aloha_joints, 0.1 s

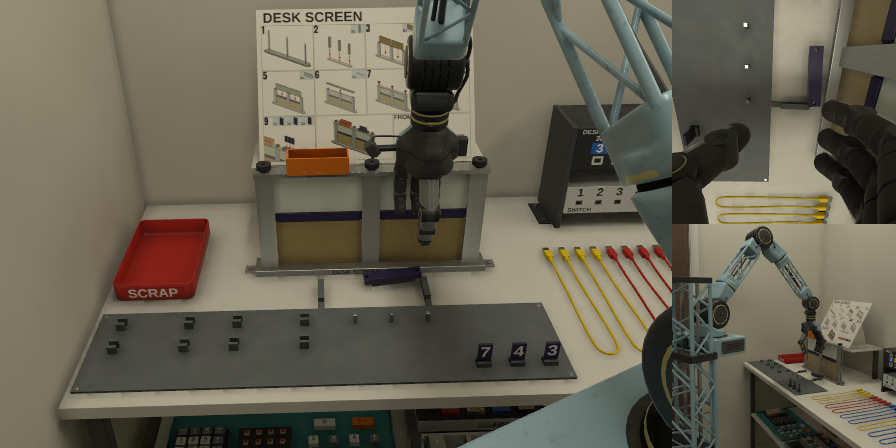R joints -5 37 -21 108 21 35 -4, 694 -128 181, 5 -1 -100, 90 -42 5, 67, tips 0 -46 176, 30 44 178, 0 44 178, -30 45 178. Torso joints 568. Base. Camera -116 449 761, 76 -39 -52, -46 -89 -1
[-0.085, 0.650, -0.364, 1.890, 0.375, 0.614, -0.072, 0.44, 0.000, -0.046, 0.176, 0.030, 0.044, 0.178, 0.000, 0.044, 0.178, -0.030, 0.045, 0.178, 0.568, 0.000, 0.000, 0.000]

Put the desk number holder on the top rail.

[-0.085, 0.657, -0.360, 1.890, 0.378, 0.608, -0.071, 0.49, 0.000, -0.047, 0.176, 0.030, 0.043, 0.178, 0.000, 0.044, 0.179, -0.030, 0.044, 0.178, 0.568, 0.000, 0.000, 0.000]
